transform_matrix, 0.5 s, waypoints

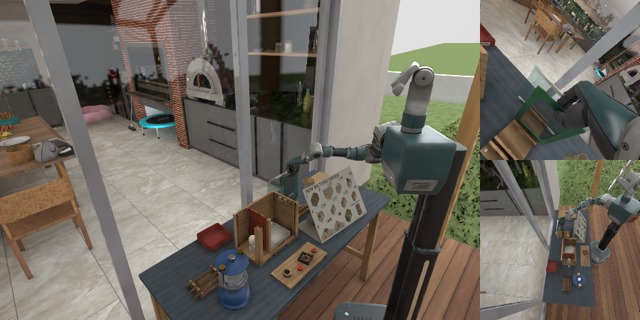R 455 -451 997, 14 -6 -99, 90 -40 15, 0, tips 16 41 123, 21 55 126, 4 52 124, -12 48 121, -28 51 109. Base. Camera 551 1032 1803, 13 -89 -43, -99 -12 -5
matrix: 0.405 0.904 0.136 0.455 0.914 -0.400 -0.061 -0.451 -0.001 0.149 -0.989 0.997; gripper: 0.000; thumb: 0.016 0.041 0.123; index: 0.021 0.055 0.126; middle: 0.004 0.052 0.124; ring: -0.012 0.048 0.121; little: -0.028 0.051 0.109
base: 0.000 0.000 0.000

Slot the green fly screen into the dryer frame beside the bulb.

matrix: 0.405 0.904 0.136 0.456 0.914 -0.400 -0.061 -0.449 -0.001 0.149 -0.989 1.016; thumb: 0.020 0.075 0.104; index: 0.019 0.031 0.114; middle: 0.005 0.043 0.119; ring: -0.011 0.043 0.119
